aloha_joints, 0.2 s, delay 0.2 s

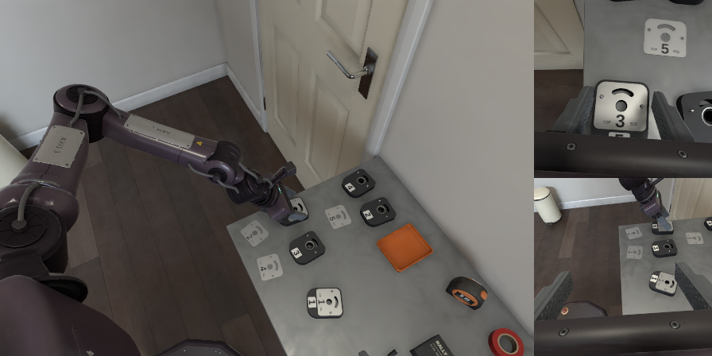R joints 31 67 -17 129 -64 31 -118, 378 -94 289, -1 87 -50, 100 0 -2, 110. L joints 64 71 -90 110 -33 -30 -75, 537 291 42, 59 -6 -81, -11 -99 0, 63. Torso joints 723. Camera 313 -88 865, 20 50 -84, 90 -44 -5
[1.122, 1.247, -1.575, 1.914, -0.569, -0.520, -1.315, 0.57, 0.541, 1.167, -0.303, 2.248, -1.126, 0.535, -2.056, 1.00, 0.723]

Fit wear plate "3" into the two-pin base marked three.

[1.102, 1.234, -1.584, 1.895, -0.540, -0.526, -1.325, 0.57, 0.541, 1.166, -0.304, 2.248, -1.126, 0.535, -2.057, 1.00, 0.723]
